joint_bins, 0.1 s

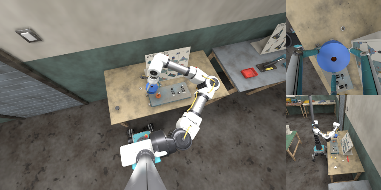R joints 98 53 -80 110 -85 101 -73, 468 -181 157, 1 1 -100, 65 -76 0, 57, tips 0 -36 197, 29 18 199, -30 19 199. Torso joints 277. Base. Camera 119 -21 976, 35 -8 -93, -24 -97 0

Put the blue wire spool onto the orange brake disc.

130 139 130 134 131 130 124 62 128 128 128 128 128 128 128 128 128 128 128 128 128
